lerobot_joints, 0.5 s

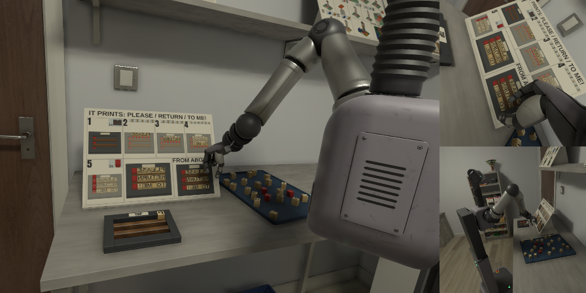R joints 153 30 -1 132 38 34 -58, 459 -242 109, 7 -11 -99, 98 -18 9, 16, tips 12 20 105, 13 60 106, 5 37 62, -8 34 55. Torso joints 822. Base. Camera 74 439 379, 46 -86 -23, -86 -49 10
{"j1.pos": 153.4, "j2.pos": 30.3, "j3.pos": -1.0, "j4.pos": 131.5, "j5.pos": 37.5, "j6.pos": 33.6, "j7.pos": -58.4, "grip.pos": 20, "thumb_x.pos": 12.4, "thumb_y.pos": 19.6, "thumb_z.pos": 104.5, "index_x.pos": 12.8, "index_y.pos": 59.7, "index_z.pos": 105.7, "middle_x.pos": 5.1, "middle_y.pos": 36.7, "middle_z.pos": 62.1, "ring_x.pos": -8.2, "ring_y.pos": 33.8, "ring_z.pos": 55.2, "t1.pos": 821.7, "forward.pos": 0.0, "left.pos": 0.0, "turn_left.pos": 0.0}

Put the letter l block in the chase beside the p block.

{"j1.pos": 155.3, "j2.pos": 26.2, "j3.pos": -8.3, "j4.pos": 132.3, "j5.pos": 71.9, "j6.pos": 51.7, "j7.pos": -45.4, "grip.pos": 20, "thumb_x.pos": 12.5, "thumb_y.pos": 19.6, "thumb_z.pos": 104.5, "index_x.pos": 12.7, "index_y.pos": 59.5, "index_z.pos": 105.6, "middle_x.pos": 5.1, "middle_y.pos": 36.7, "middle_z.pos": 62.3, "ring_x.pos": -8.2, "ring_y.pos": 33.6, "ring_z.pos": 54.9, "t1.pos": 821.8, "forward.pos": 0.0, "left.pos": 0.1, "turn_left.pos": 0.0}
